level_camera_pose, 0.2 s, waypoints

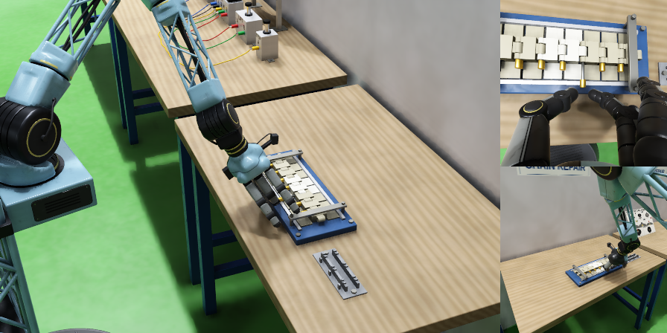R 34 1085 1516, 47 88 8, 31 -8 -95, 17, tips 0 -22 175, 30 101 174, 0 18 177, -30 100 175. Base. Camera 1138, -1 55 84, 100 2 0
R508771629547588508531492405017t500500500i500500500m500500500r500500500 B500500500

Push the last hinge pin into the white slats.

R507772623545589509519501402020i500523484m500502501r500524484 B499500500
